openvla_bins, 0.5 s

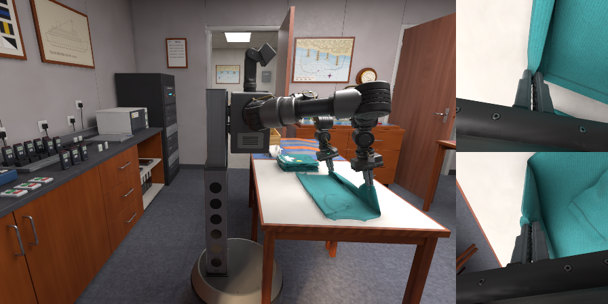R 611 133 1001, 28 93 24, -96 26 12, 4. L 606 100 1360, 35 91 23, -94 32 14, 5. Base. Camera 509, 0 -96 -27

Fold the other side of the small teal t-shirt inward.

85 133 131 127 136 99 12 111 128 129 126 138 93 14 128 128 128
